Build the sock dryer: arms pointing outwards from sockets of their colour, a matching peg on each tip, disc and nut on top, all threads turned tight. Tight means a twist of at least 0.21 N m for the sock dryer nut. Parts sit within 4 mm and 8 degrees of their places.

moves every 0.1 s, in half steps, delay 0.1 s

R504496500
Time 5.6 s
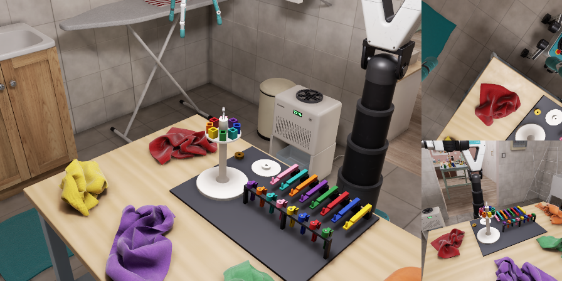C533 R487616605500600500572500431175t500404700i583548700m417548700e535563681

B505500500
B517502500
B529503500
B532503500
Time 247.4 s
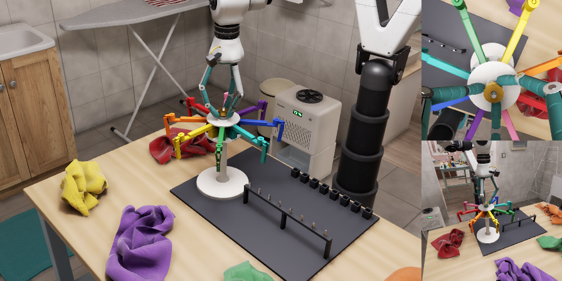C533 R512640503500600500446500584028t500482698i524501699m488515698e510529587

Rt500483501i510514500m484504501
Rt500480502i513517500m481506501
R502496498t500482501i513513500m481507500
Rt500483500i512510500m482508500
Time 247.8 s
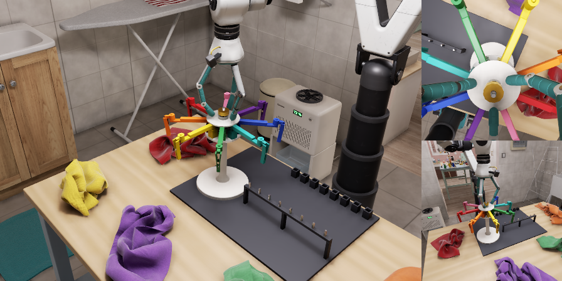C533 R512640503500600500446500584064t500461699i535518699m470520699e510529587

Rt500483500i513508500m483508500
Rt500482500i514509500m484508500
Rt500482500i515509500m485508500
Rt500487500i512508500m487507500
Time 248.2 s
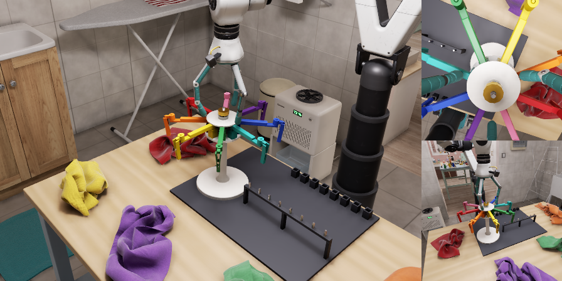C533 R512640503500600500446500584108t500438700i552530700m448530699e510529587

hold
hold
hold
Ri501500500
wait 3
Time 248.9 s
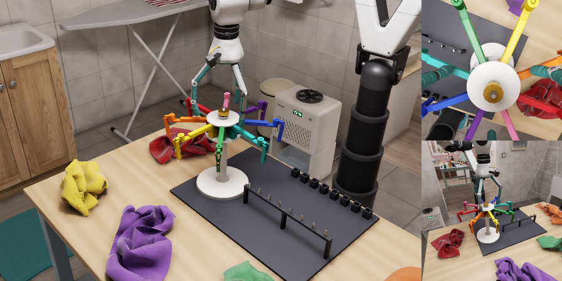C533 R512640503500600500446500584130t500429700i562536700m438536700e510529587

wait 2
R504490500
R504474500
R508456499500496500500
R514442495500490500500
R525434486500468500500e510478503
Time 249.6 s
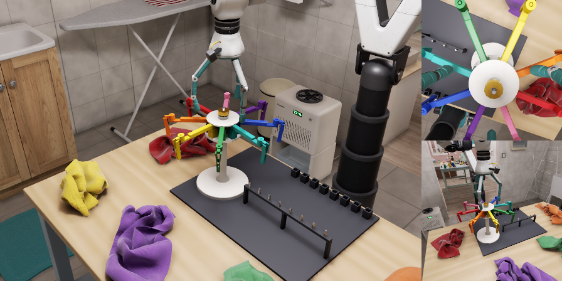C533 R512635503500600500445500584130t500429700i562536700m438536700e511528587

R540432477500436500500e511480493
R550434469500410500500e509488487
R554438468500394500500e505496482
R552442470500388500500e503502480
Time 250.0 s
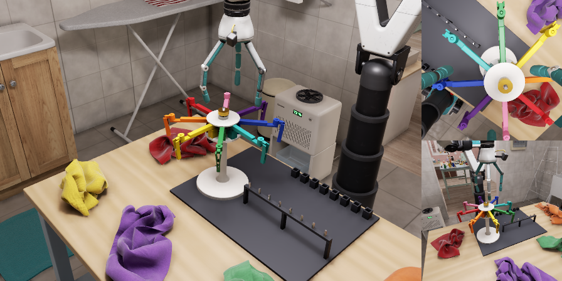C533 R520623498500600500414500551130t500429700i562536700m438536699e513524586

R550444469500384500500e504502478
R550444468500386498500e506502476
R553442466500388498500e508500472
R550446468500404500500
